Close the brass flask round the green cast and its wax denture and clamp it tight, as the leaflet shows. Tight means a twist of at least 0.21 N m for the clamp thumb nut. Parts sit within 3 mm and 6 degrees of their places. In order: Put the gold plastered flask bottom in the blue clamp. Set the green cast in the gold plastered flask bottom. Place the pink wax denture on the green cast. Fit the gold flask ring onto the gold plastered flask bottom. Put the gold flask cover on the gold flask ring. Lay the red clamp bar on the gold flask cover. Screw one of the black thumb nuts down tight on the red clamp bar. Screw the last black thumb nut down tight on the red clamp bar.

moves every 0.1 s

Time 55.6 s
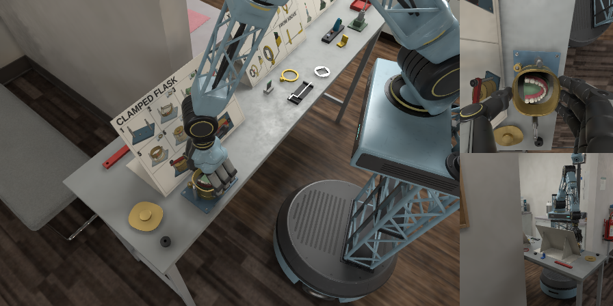C556 R484713374502600499577498436086t500444676i530549678m500553678r470549678e535542386

R500504500
R500504500
R500504500
R500499500
hold
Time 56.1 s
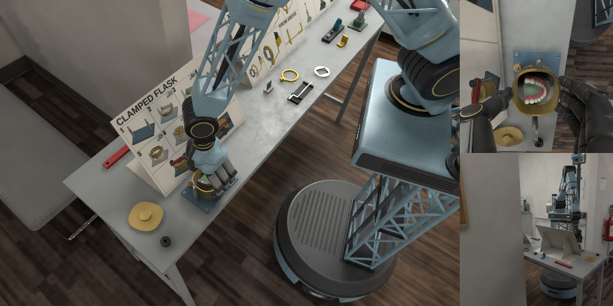C556 R484714374502600499577498436086t500444676i530549678m500553678r470549678e535542385

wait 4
R500501500t500517499i500492500m500487500r500493500
Rt500506500i500497500m500495500r500497500
Rt500499500i500501500m500501500r500501500
hold
Rt500499500i500501500r500501500
Ri500501500m500501500r500501500
Rt500498500i500503500m500502500r500503500
Rt500494500i500508500m500507500r500508500
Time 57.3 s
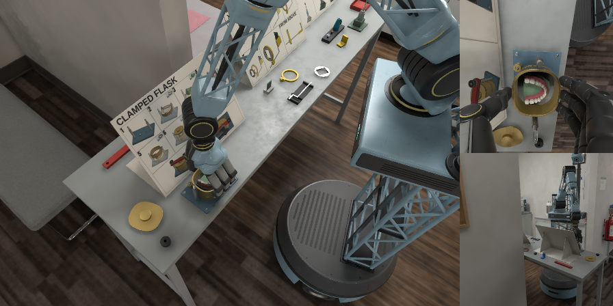C556 R484714374502600499577498436091t500442676i530551678m500556678r470551678e535542386

Rt500490500i500511500m500508500r500511500
Rt500493500m500506500
Rt500498500i500505500m500502500
hold
R501498501
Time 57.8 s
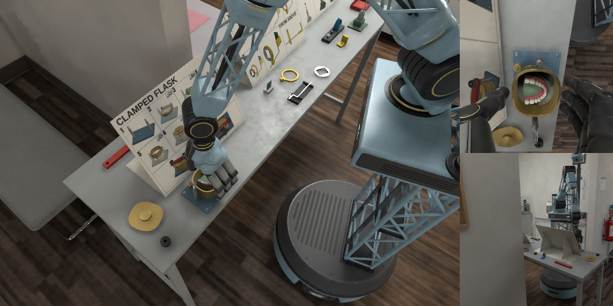C556 R484714374502600499577498436104t500435676i530562678m500562678r470562678e535542386

R501491501
R500484500
R500480500
R500481500
R500488500
